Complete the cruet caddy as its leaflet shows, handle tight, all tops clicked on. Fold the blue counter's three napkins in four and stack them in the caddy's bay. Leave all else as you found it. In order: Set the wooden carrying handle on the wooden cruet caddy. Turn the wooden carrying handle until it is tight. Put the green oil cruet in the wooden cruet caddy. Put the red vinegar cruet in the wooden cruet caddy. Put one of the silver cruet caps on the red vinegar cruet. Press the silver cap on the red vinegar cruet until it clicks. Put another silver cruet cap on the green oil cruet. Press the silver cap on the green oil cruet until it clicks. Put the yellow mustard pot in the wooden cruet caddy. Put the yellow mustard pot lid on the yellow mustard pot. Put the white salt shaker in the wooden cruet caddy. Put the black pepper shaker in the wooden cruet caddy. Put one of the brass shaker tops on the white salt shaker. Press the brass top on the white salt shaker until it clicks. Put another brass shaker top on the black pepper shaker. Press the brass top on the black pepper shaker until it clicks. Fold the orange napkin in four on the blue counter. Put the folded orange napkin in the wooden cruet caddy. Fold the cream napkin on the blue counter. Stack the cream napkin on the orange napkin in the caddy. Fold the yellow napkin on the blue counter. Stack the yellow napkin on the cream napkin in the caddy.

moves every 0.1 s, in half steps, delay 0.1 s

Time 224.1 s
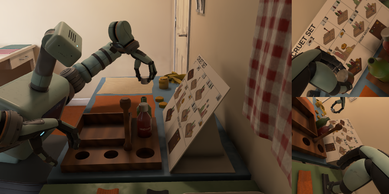C521 R451576363540591508563467570040t513513604i518566605m504565605e356578338 L495572474500600501404499529024t512480604i518444606m503444605e468549552

L491506435499506499500
L494518458499504499500
L497526477t503484495
L497526492
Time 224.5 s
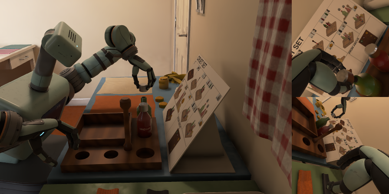C521 R451576363540591508563466570040t513513604i518566605m504565605e356578338 L494576463500600501405500532024t512480604i518444606m503444605e472549544

L497520500
L497508503
hold
hold
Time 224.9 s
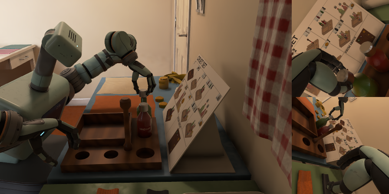C521 R451576363540591508563466570040t513513604i518566605m504565605e356578338 L494579463500600500405500532024t513480604i518444606m503444605e473550544

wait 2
L499498507
hold
Lt501484496i499512496m501505499
hold
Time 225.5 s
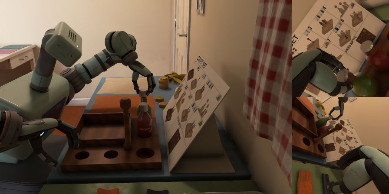C521 R451576363540591508563466570040t513513604i518566605m504565605e356578338 L494579464500600500405500532024t513480604i518444606m503444605e473551544

hold
L499502501
L500506500
L499508501
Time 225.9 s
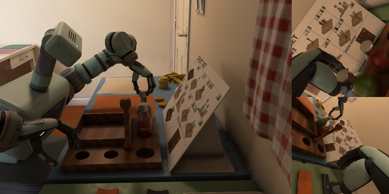C521 R451576363540591508563466570040t513513604i518566605m504565605e356578338 L494580463500600500405500532024t513481604i517444605m504444605e473551544

L499508501
L500506503
L497506503
L497502503
